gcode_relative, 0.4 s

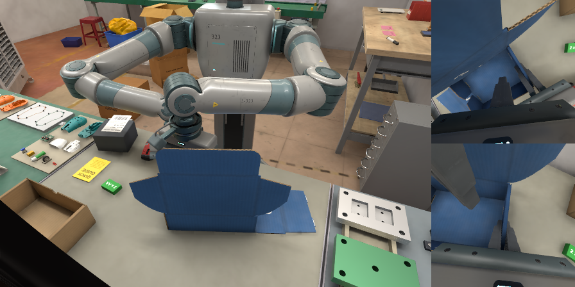R 662 -75 25, 53 9 -84, 17 -99 0, 9. L 670 -9 115, -1 0 -100, -27 -96 0, 0. Base. Camera 1077 146 595, -76 -17 -63, -21 98 -1

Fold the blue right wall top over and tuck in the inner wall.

T1 G91 G1 X0.0 Y0.0 Z0.0 A0.0 B0.0 C0.0 S6.7
T2 G91 G1 X13.2 Y-39.3 Z-6.3 A-0.1 B-0.6 C15.8 S0.2
